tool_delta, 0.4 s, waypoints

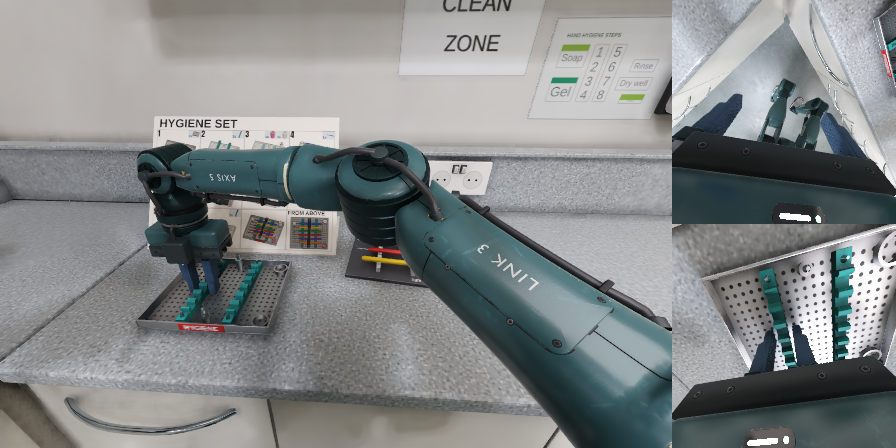R -231 318 372, 0 100 0, 100 0 -6, 24. L -321 173 82, 0 100 0, 80 0 60, 110. Base. Head -19 28. Camera 1218, 0 47 88, 100 0 0

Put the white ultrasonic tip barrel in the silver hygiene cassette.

R500503480500500500500 L500500500 B500500500
